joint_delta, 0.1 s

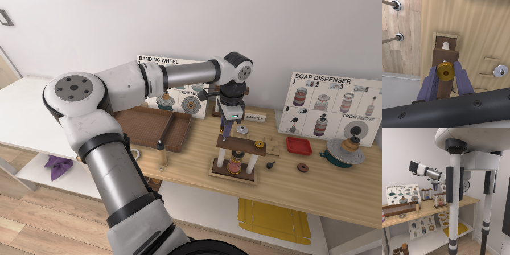R joints -57 110 89 109 70 85 -161, 703 7 228, -1 0 -100, 94 35 -1, 28. Torso joints 665. Base. Head 13 44. Camera 250 19 661, 70 17 -69, 23 -97 0

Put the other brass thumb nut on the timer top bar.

R553507517490496485420472 B500500500 E500500
